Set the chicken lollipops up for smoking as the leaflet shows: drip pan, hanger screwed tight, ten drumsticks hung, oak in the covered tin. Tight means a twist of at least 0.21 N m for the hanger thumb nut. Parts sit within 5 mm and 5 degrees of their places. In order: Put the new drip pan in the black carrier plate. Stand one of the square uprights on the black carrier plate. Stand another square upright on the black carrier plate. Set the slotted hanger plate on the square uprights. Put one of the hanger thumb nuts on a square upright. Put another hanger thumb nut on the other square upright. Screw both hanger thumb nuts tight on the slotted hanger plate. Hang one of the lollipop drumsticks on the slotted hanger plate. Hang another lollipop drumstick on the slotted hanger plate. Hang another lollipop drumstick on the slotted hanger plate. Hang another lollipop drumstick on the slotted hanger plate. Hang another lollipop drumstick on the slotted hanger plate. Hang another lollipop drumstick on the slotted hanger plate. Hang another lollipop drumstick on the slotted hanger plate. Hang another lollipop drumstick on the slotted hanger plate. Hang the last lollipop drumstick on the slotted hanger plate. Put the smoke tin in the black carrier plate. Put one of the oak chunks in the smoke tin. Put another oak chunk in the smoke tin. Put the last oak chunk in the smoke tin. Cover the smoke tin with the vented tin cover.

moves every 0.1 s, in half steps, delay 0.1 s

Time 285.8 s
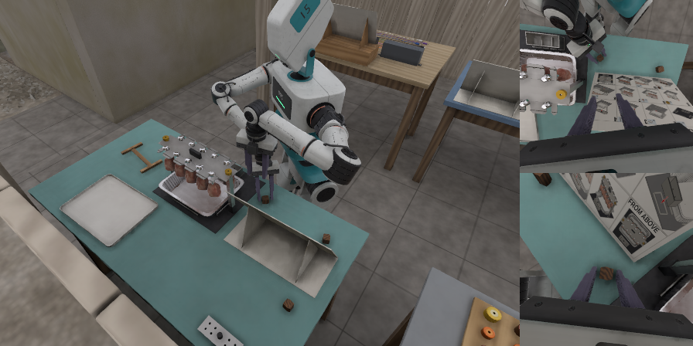C545 R507768478506593463401500484046e457680556 L499700448500600500593500464047e558647405

R500500500500500500460
R500500500500500500460
hold
hold
R500500500500500500490
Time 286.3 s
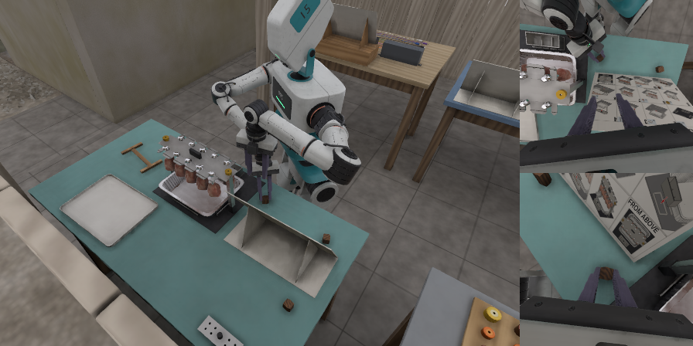C545 R507768478506593463401500484029e457680556 L499700448500600500593500464047e558647405

R500496500500500500490
R500476500500500500490
R497450502500502500500
R488426511500508500500e488446514
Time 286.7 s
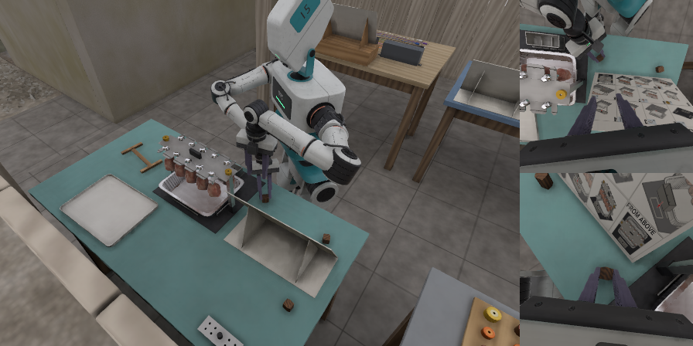C545 R507764478506593463401500485029e457679556 L499700448500600500593500464047e558647405

R472412527502518499500
R448420551502526499500
R424442573503532500500
R410466588503536500500
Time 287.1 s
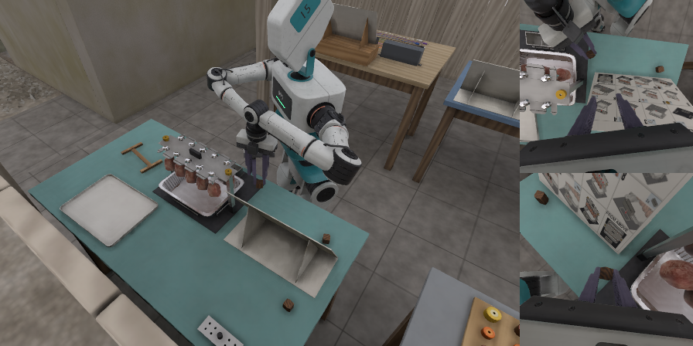C545 R496746488499593463400500503029e450665570 L499700448500600500593500464047e559647405

R403486595500536500500
R401496596500534500500e486486627
R402500598503534500500e497484624
R402504598503536500500e510494618
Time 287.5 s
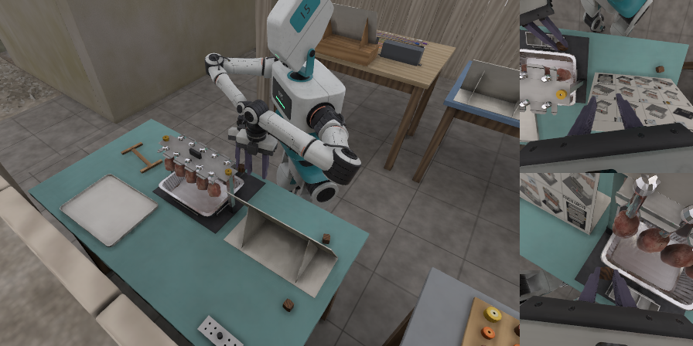C545 R477744506491593464403500526029e447663590 L499700448500600500593500464047e559648405

R401508596501534502500e518500617
R408518592501534502500e524508610
R419528584500532500500e528512588
R444536556501524502500e518522553
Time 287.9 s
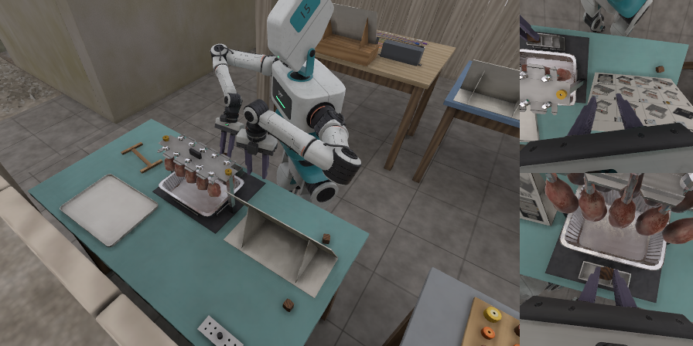C545 R455747529481593468415501552029e453664621 L499700448500600500593500464047e559648405

R469538529501514502500e507522517 L500498500
R488528511501508502500
hold
hold
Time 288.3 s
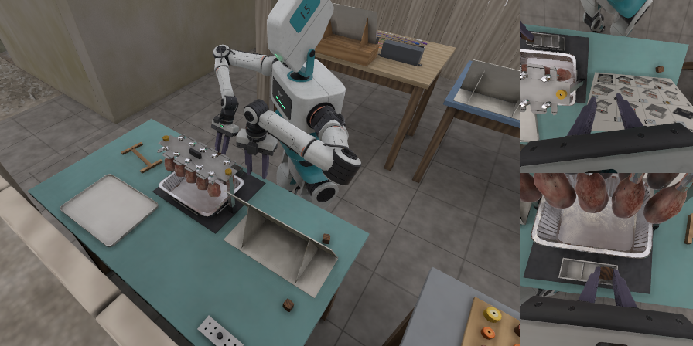C545 R451753533478593470419500559029e453667624 L499700448500600500593500464047e559647405

hold
hold
R502516499
R503534498
R502544499
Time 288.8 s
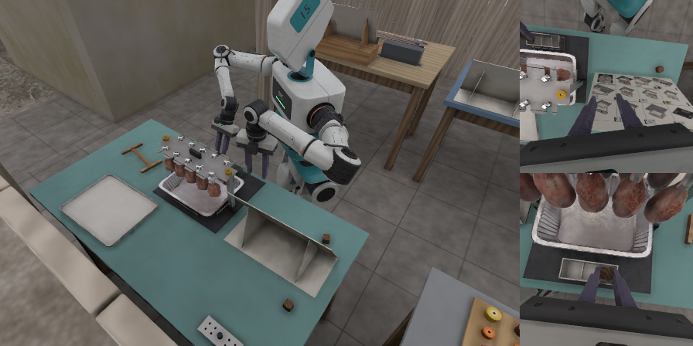C545 R451754533478593470419500558029e453668623 L499699448500600500593500464047e558647405

R501548502
R500544503
R498534501
R498518501
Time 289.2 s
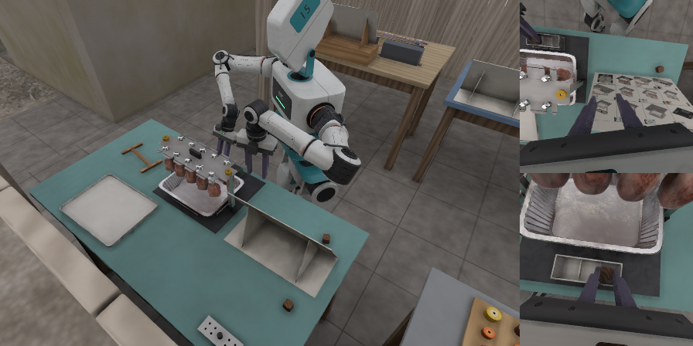C545 R451764533478593470419500558029e453674622 L499699448500600500593500464047e558647405

hold
R498504501
hold
R500500500500500500500
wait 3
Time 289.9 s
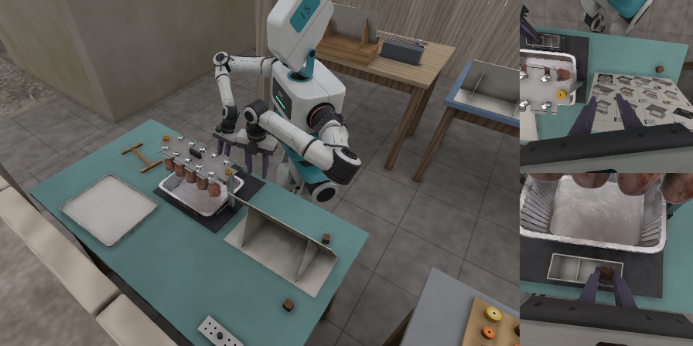C545 R451766533478593469419500558029e453675622 L499700448500600500593500464047e558647405

R500500500500500500510
R500500500500500500504
hold
hold
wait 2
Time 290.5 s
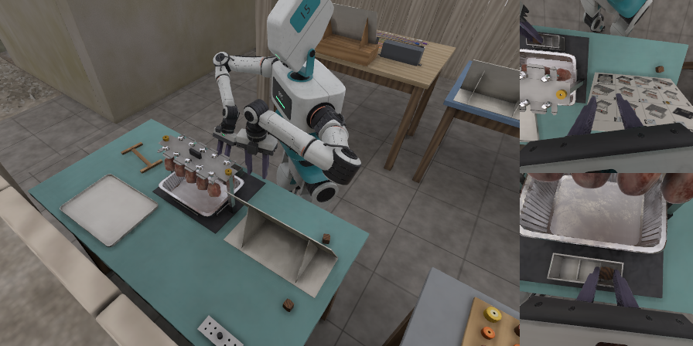C545 R451766533478593469419500558033e453675622 L499699448500600500593500464047e558647405

hold
R498484501
R498460501502500499500
R500434507503500498500
R501414519505500497500e509446523 Le500500500
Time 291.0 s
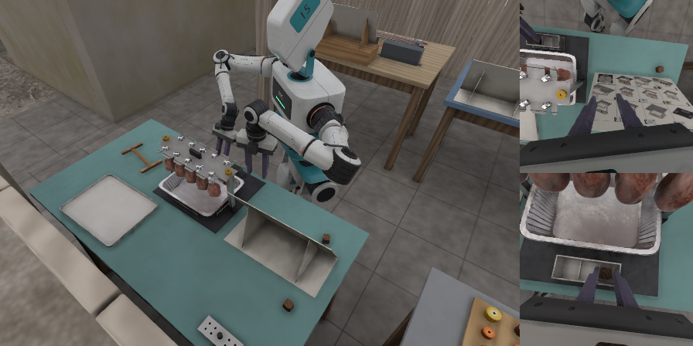C545 R451757533479593470419500558033e453671624 L499700448500600500593500464047e558647405

R503402542508500494500e522434541
R506400567515500490500
R506398581518500487500
R505398584520500486500
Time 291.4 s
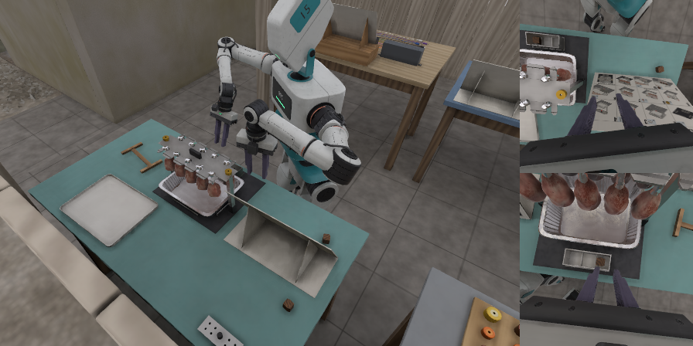C545 R452738544483596477419500558033e458660632 L499700448500600500593500464047e558647405

R508398585518500485500
R508398585518500485500
R507398583520500486500
R505402580520500486500e527468518
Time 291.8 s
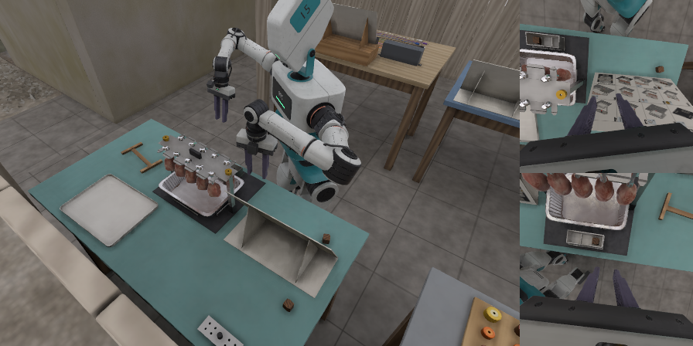C545 R453715562493599489419500558033e468653643 L499700448500600500593500464047e558647405

R504422565516500489500
R503444547511500492500
R501470526
hold
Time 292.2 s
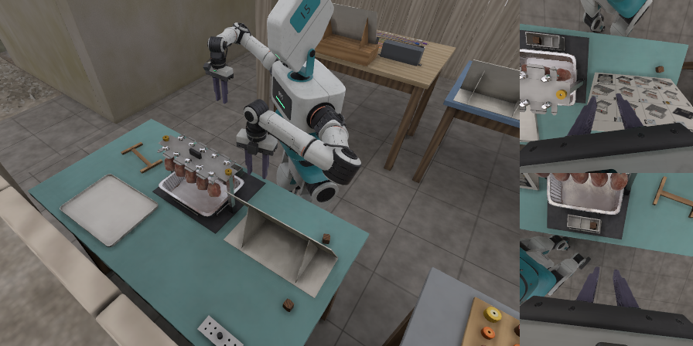C545 R454700575500600498418501558033e473649647 L499699448500600500593500464047e558647405

hold
R500500500
hold
R500500500502500499500 B500500503
